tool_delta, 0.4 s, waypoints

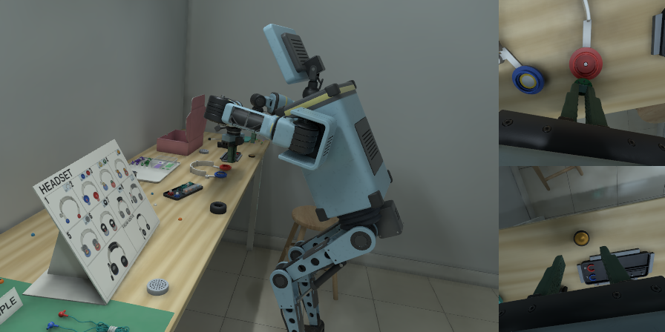R 71 490 2022, -1 100 0, -12 -1 -99, 56. L -31 524 1738, 0 100 -1, 60 0 80, 12. Base. Camera 586, 3 30 95, 99 -10 0

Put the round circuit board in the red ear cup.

R500500500 L522499517500500500489 B500500500
